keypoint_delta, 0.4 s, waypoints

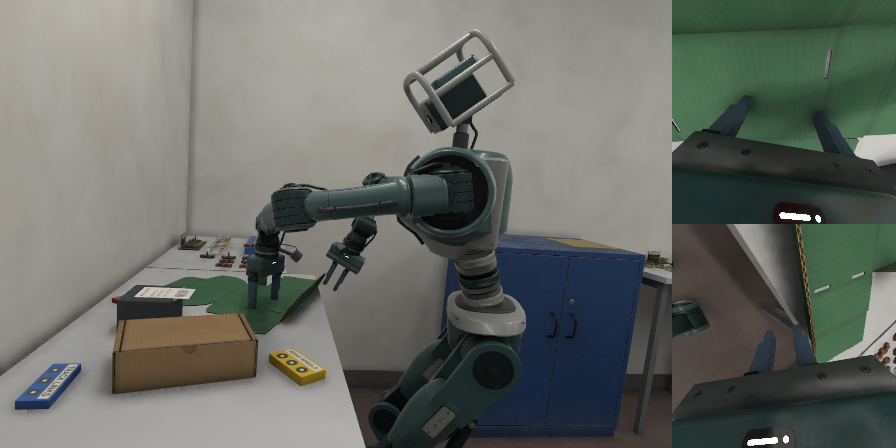R 12 351 1300, -41 91 9, -88 -41 22, 25. L -169 364 1138, -2 100 1, -46 0 -89, 88. Base. Camera 379, 1 12 99, 100 -8 0

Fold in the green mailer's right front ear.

R507507517501500499501500499 L501517497499501498505499505 B500500500
